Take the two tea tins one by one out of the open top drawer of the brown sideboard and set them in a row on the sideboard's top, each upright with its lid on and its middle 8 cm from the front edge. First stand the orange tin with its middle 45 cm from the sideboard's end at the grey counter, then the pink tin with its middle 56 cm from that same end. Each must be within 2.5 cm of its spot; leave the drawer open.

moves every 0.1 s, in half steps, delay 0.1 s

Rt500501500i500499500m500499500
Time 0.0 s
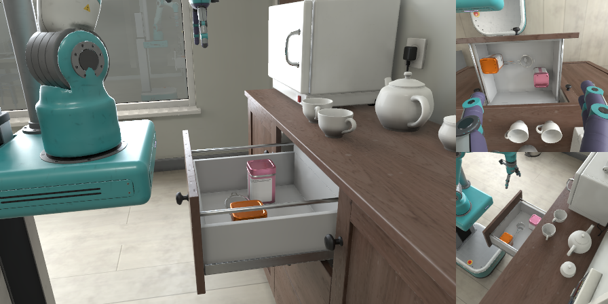C520 R488508479500600500485500599106t500437622i510562623m490562623e451440425

R504512493500502500500t500505500i500495500m500495500
R510530480499506498500
R515544469497516495500t500502500i500499500m500499500
R519552462496528493500t500508502i500494501m500494501
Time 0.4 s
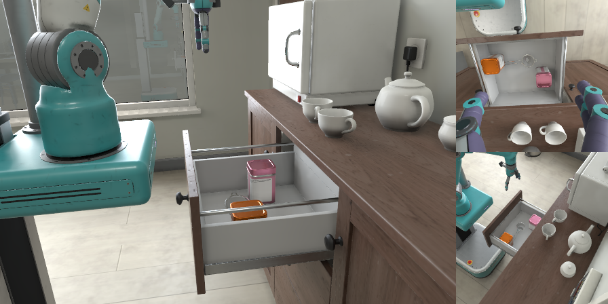C520 R489511477500600500487500599103t500441623i510558624m490558624e452440425

R519556462494536492500t500501500i500501500m500501500
R519556462494538492500t500508502i500493502m500493502
R519556462495538490500t500515502i500488502m500488502
R519556462495538490500t500502500i500498500m500498500
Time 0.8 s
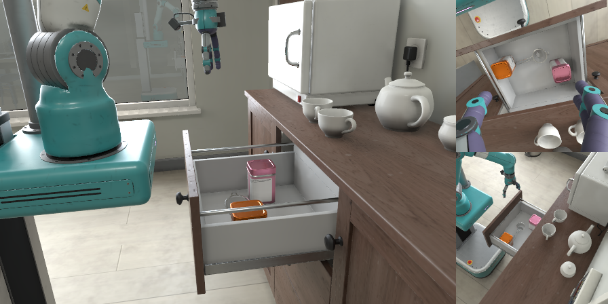C520 R493524469505600495513504599094t500446624i510555625m490555625e453440424

R519556464495538490500t500506500i500495500m500495500
R519556464495538490500t500489497i500508498m500508498
R519556464493536490500
R519556464492536491500
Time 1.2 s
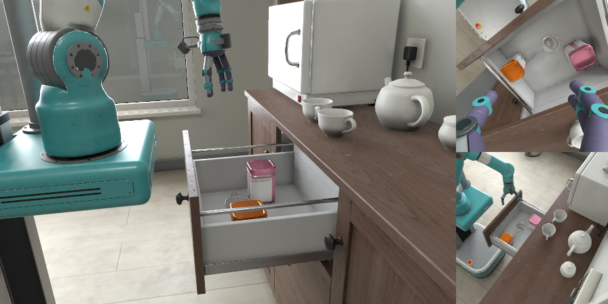C520 R497536461510599489540507592089t500449624i510552625m490552625e456442426

R518558466494538492500i500503499m500503499
R518558466495538490500
R518558466495538490500
R518558466495538490500
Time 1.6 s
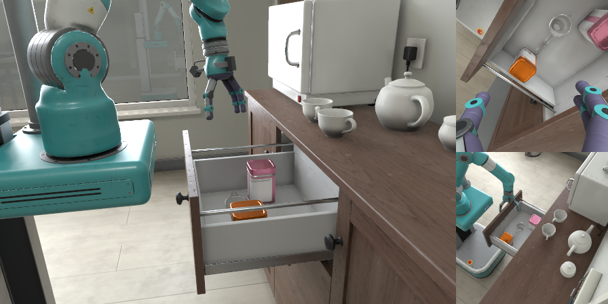C520 R501548453512597481563508577100t500443622i510557623m490557623e462445430

R518558468495538490500
R516560467495538490500
R515560469495538490500
R517562470493538490500
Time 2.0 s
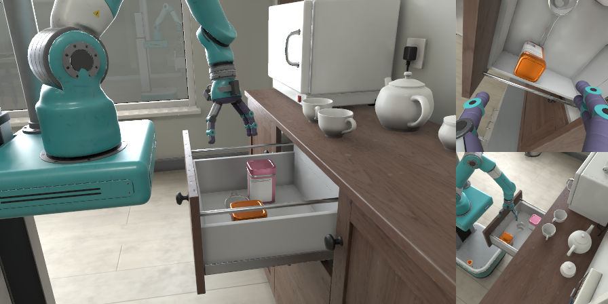C520 R505560446512596473582506557100t500442622i510557623m490557623e470451435

R517562471493538490500
R514562473495536490500
R513564475496532493500
R511570476496526493500
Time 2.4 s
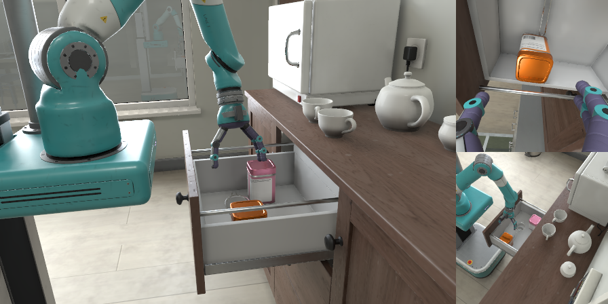C520 R508573440510593466594502533100t500442622i510557623m490557623e479460440

R510566480497516495500
R506554485
R503534490
R501516496
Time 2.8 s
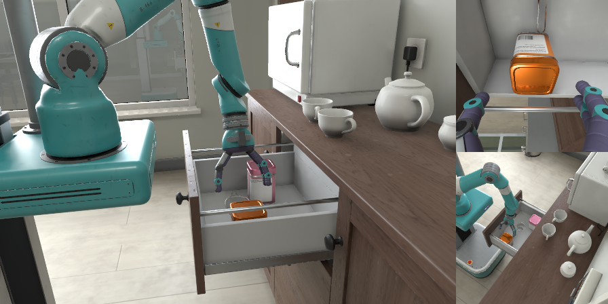C520 R510586436509593463597500524100t500442622i510557623m490557623e487470443

hold
hold
R500502500
R503516497500502500500
R507534491
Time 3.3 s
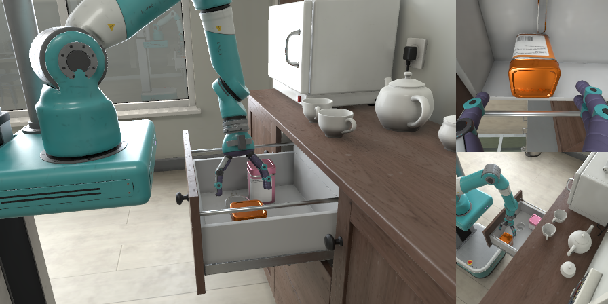C520 R510587436509593463597500524100t500442622i510557623m490557623e488472444

R508548486
R507554483
R505556483
R505552483t500503500i500497500m500497500
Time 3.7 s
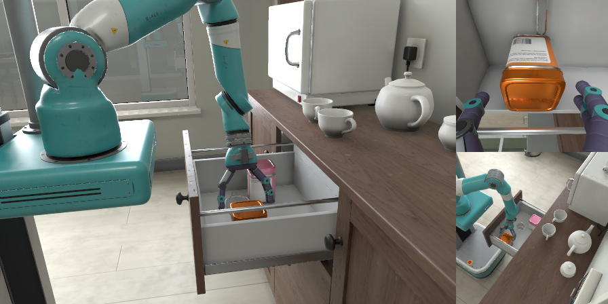C520 R511596434509593463597500523100t500442622i510557623m490557623e492480444

R504542487t500506502i500497501m500497501
R503532490t500503500i500498500m500498500
R502518494t500506501i500497501m500497501
Rt500511501i500492501m500492501
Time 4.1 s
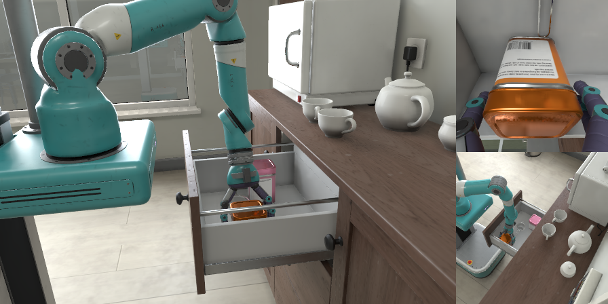C520 R512604431509593463597500523094t500446623i510554624m490554624e496488444

Rt500501500i500499500m500499500
Rt500504501i500496501m500496501
Rt500508501i500492501m500492501
Rt500514501i500488501m500488501
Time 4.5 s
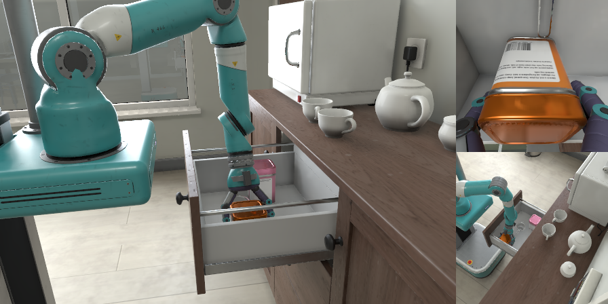C520 R512606430509593463597500523085t500451623i510551624m490550624e496489444

hold
Rt500512499i500491500m500491500
Rt500513498i500491499m500493499
Rt500514498i500490499m500492499
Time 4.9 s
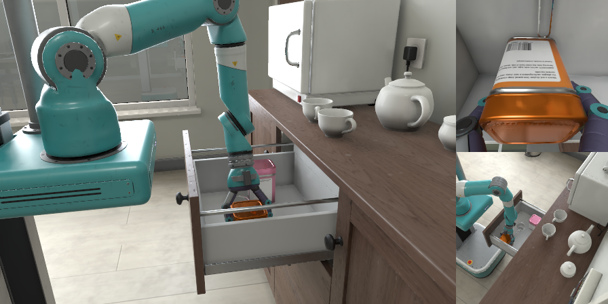C520 R512606430509593463597500523070t500458624i510543625m490542625e496489444

R500498500
R500494500t500513499
R500486500
R500480500
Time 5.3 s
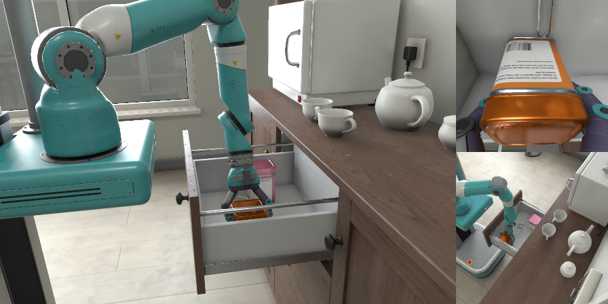C520 R512605430509593463597500523069t500459623i510543624m490542624e496488444

R500474500
R500470500
R500480500
R500492500
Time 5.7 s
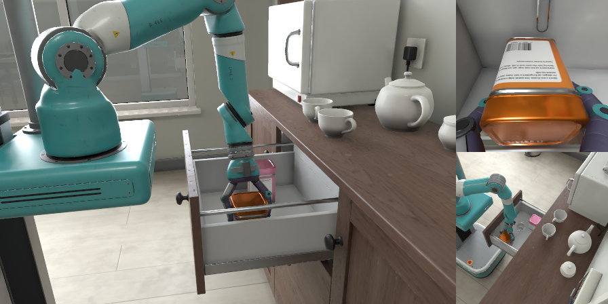C520 R512601430509593463597500523069t500459623i510543624m490542624e495484443

hold
hold
R499476504
R499452510
R500426515
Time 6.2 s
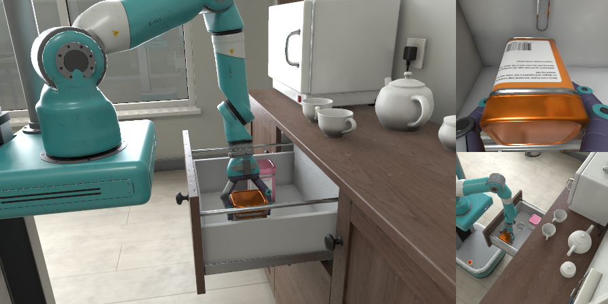C520 R512599430509593463597500523069t500459623i510543624m490542624e494482443

R501414517500496500500
R504414514500486500500
R507420510500474500500
R511428505499466502500
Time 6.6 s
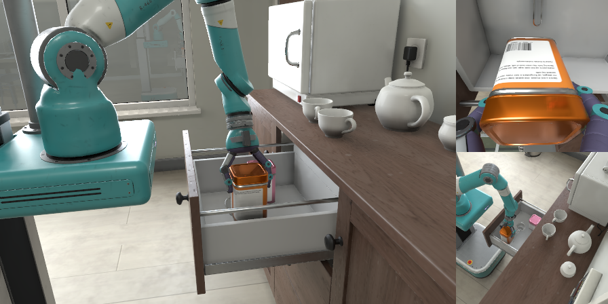C520 R512582434511593464596499528069t500459623i510543624m490542624e487468440

R514434502499462502500
R518438497498462499500
R521440493498462499500
R526442491500462500500
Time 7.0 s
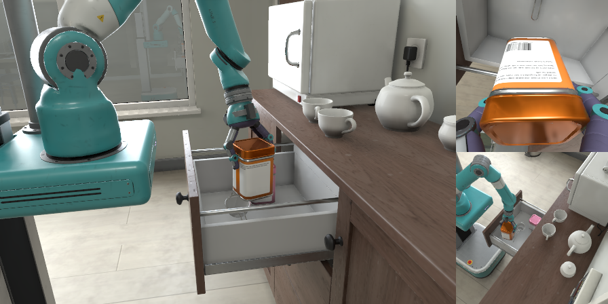C520 R515568434519593468586500551069t500459623i510543624m490542624e479457435

R530444490500462500500
R532446488500462500500
R533446487500462500500
R536448483498460499500
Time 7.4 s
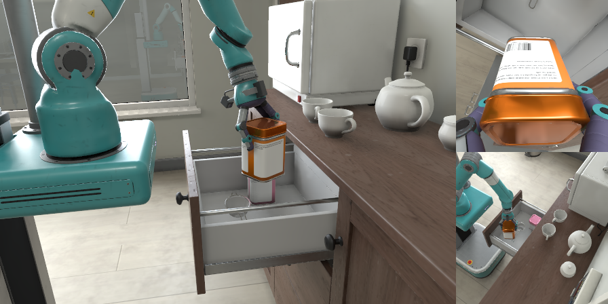C520 R521556432527593474569500573069t500459623i510543624m490542624e474450427

R540452482498460499500
R547460482500462500500
R550466479500462500500
R555472476500460500500
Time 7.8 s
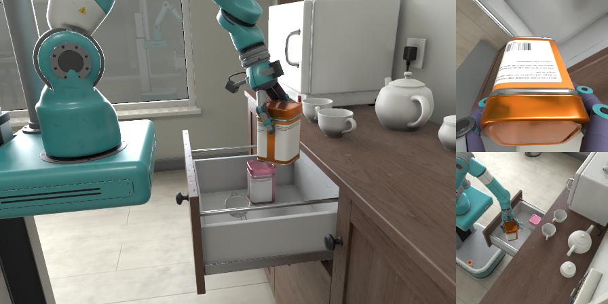C520 R528547430532593482549500587069t500459623i510543624m490542624e470446420

R557480475499460498500
R559486475499460498500
R559492475498462499500
R560496473500462500500
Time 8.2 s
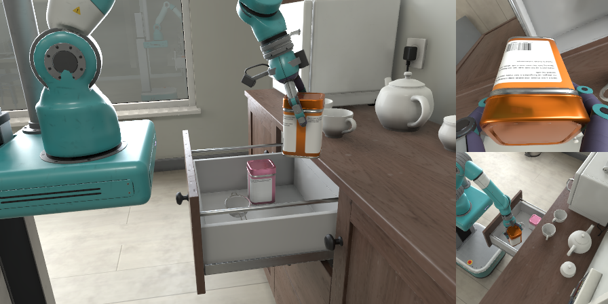C520 R541542424537593493520500598069t500459623i510543624m490542624e473446415

R560498473500460500500
R562498474500460500500
R564500473498462499500
R573502469498470499500
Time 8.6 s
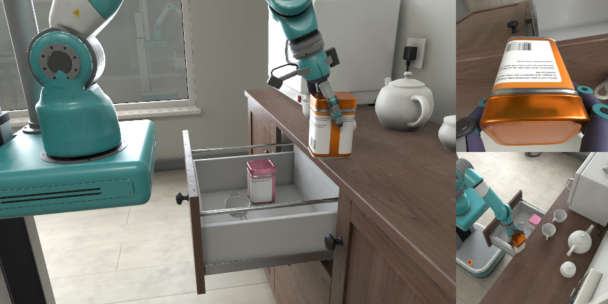C520 R554541419537593503492500600069t500459623i510543624m490542624e480450410

R580504467499480498500
R573512471501490498500
R557522477
R533528487
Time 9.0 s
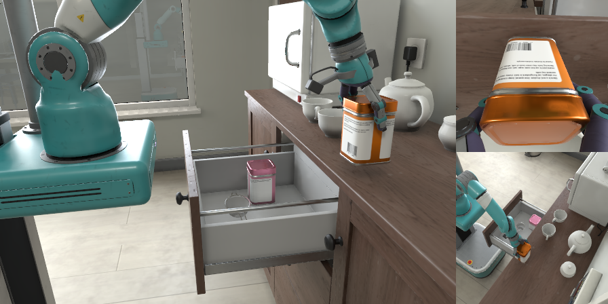C520 R569543413536593509477500597069t500459623i510543624m490542624e491459406

R516530494
R504524499
R500518500
R498510499
